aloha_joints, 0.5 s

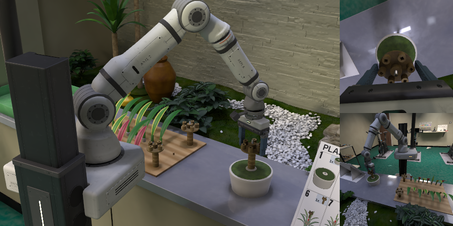R joints 40 47 99 0 35 166, 487 -359 174, -1 0 -100, 43 90 0, 92. Torso joints 484. Base. Camera -988 -831 999, 80 44 -41, 47 -88 -2
[0.698, 0.814, 1.719, -0.005, 0.614, 2.892, 0.84, 0.484, 0.000, 0.000, 0.000]

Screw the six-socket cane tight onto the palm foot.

[0.700, 0.806, 1.722, 0.000, 0.617, 1.991, 0.84, 0.484, 0.000, 0.000, 0.000]
